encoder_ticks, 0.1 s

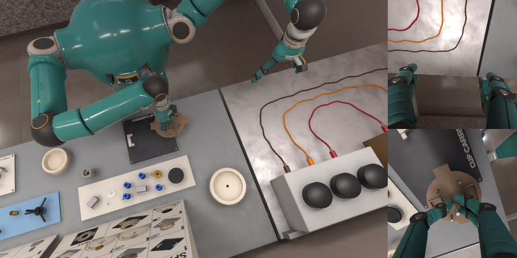R joints 129 29 -72 101 101 -92 -54, 386 91 75, 0 1 -100, -90 43 0, 2, tips 0 -7 144, 12 10 145, -12 13 146. L joints 57 134 -23 98 -51 92 -84, 388 483 208, 0 0 -100, 0 -100 0, 126, tips 0 75 145, 12 -74 147, -12 -74 147. Torso joints 343. Base. Camera 734 107 840, -35 8 -93, 29 96 -3
3521,2381,1224,3197,3202,1004,1436,2,0,-7,144,12,10,145,-12,13,146,2696,3572,1784,3158,1470,3099,1092,126,0,75,145,12,-74,147,-12,-74,147,343,0,0,2048

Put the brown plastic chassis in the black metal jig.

3492,2472,1241,3285,3208,989,1413,0,0,19,126,12,-11,134,-12,-12,133,2695,3571,1784,3159,1470,3099,1093,126,0,75,145,12,-74,147,-12,-74,147,343,0,0,2048
